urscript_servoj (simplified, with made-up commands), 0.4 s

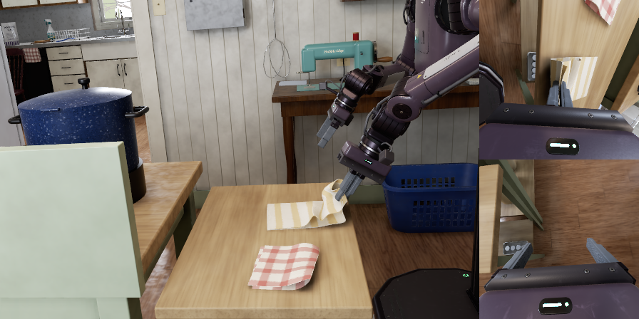R joints 0 44 -44 131 -5 -77 64, 403 -121 795, 56 0 -83, 0 -100 0, 110. L joints 81 95 -125 132 -18 -38 12, 373 329 774, 53 3 -85, 85 6 53, 3. Torso joints 675. Camera 449 1464 1224, 13 -95 -29, -99 -11 -8
right: servoj([0.0028, 0.7656, -0.7742, 2.2844, -0.0864, -1.3479, 1.1136])
right: rq_move(0)
left: servoj([1.4224, 1.6612, -2.1900, 2.2993, -0.3132, -0.6702, 0.2017])
left: rq_move(248)
set_torso([0.675])

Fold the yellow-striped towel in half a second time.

right: servoj([0.0020, 0.7630, -0.7719, 2.2827, -0.0876, -1.3479, 1.1120])
left: servoj([1.1727, 1.5404, -2.4396, 2.2450, 0.6258, -0.6622, -0.3100])
left: rq_move(255)
